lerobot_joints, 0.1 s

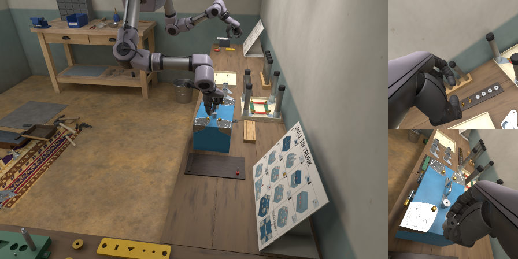R joints -8 45 99 79 -74 -71, 370 -403 1034, 0 0 -100, 31 95 0, 16, tips 14 30 124, 22 61 125, 5 61 126, -12 43 56, -28 40 50. L joints -3 24 123 15 -79 17, 461 357 1162, 5 0 -100, -100 -8 -5, 7, tips 15 -31 108, 22 -62 109, 5 -43 74, -11 -40 66, -27 -38 59. Torso joints 717. Base. Camera 439 -1463 1623, -11 83 -55, 99 13 0
{"right_j1.pos": -7.7, "right_j2.pos": 44.8, "right_j3.pos": 98.6, "right_j4.pos": 79.2, "right_j5.pos": -74.2, "right_j6.pos": -71.3, "right_grip.pos": 17, "right_thumb_x.pos": 14.2, "right_thumb_y.pos": 29.6, "right_thumb_z.pos": 124.0, "right_index_x.pos": 21.7, "right_index_y.pos": 60.8, "right_index_z.pos": 125.5, "right_middle_x.pos": 5.0, "right_middle_y.pos": 61.1, "right_middle_z.pos": 126.0, "right_ring_x.pos": -11.8, "right_ring_y.pos": 43.2, "right_ring_z.pos": 55.5, "right_little_x.pos": -27.8, "right_little_y.pos": 40.2, "right_little_z.pos": 50.4, "left_j1.pos": -2.8, "left_j2.pos": 23.7, "left_j3.pos": 123.0, "left_j4.pos": 14.6, "left_j5.pos": -79.1, "left_j6.pos": 17.2, "left_grip.pos": 7, "left_thumb_x.pos": 15.2, "left_thumb_y.pos": -30.6, "left_thumb_z.pos": 108.1, "left_index_x.pos": 22.3, "left_index_y.pos": -62.4, "left_index_z.pos": 109.4, "left_middle_x.pos": 5.0, "left_middle_y.pos": -43.2, "left_middle_z.pos": 74.0, "left_ring_x.pos": -11.3, "left_ring_y.pos": -40.3, "left_ring_z.pos": 65.8, "left_little_x.pos": -27.1, "left_little_y.pos": -37.9, "left_little_z.pos": 59.4, "t1.pos": 716.7, "forward.pos": 0.0, "left.pos": 0.0, "turn_left.pos": 0.0}

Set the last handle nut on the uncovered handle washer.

{"right_j1.pos": -7.7, "right_j2.pos": 44.4, "right_j3.pos": 98.8, "right_j4.pos": 78.9, "right_j5.pos": -74.3, "right_j6.pos": -71.1, "right_grip.pos": 1, "right_thumb_x.pos": 15.7, "right_thumb_y.pos": 46.8, "right_thumb_z.pos": 118.8, "right_index_x.pos": 20.7, "right_index_y.pos": 53.7, "right_index_z.pos": 123.1, "right_middle_x.pos": 5.0, "right_middle_y.pos": 50.6, "right_middle_z.pos": 121.5, "right_ring_x.pos": -11.6, "right_ring_y.pos": 42.4, "right_ring_z.pos": 56.0, "right_little_x.pos": -27.3, "right_little_y.pos": 39.5, "right_little_z.pos": 50.9, "left_j1.pos": -2.9, "left_j2.pos": 24.3, "left_j3.pos": 123.0, "left_j4.pos": 15.0, "left_j5.pos": -79.0, "left_j6.pos": 17.5, "left_grip.pos": 8, "left_thumb_x.pos": 15.3, "left_thumb_y.pos": -31.3, "left_thumb_z.pos": 108.1, "left_index_x.pos": 22.5, "left_index_y.pos": -62.6, "left_index_z.pos": 109.4, "left_middle_x.pos": 5.0, "left_middle_y.pos": -43.5, "left_middle_z.pos": 73.5, "left_ring_x.pos": -11.5, "left_ring_y.pos": -40.2, "left_ring_z.pos": 65.3, "left_little_x.pos": -27.2, "left_little_y.pos": -37.9, "left_little_z.pos": 59.5, "t1.pos": 716.8, "forward.pos": -9.5, "left.pos": 37.5, "turn_left.pos": 0.0}
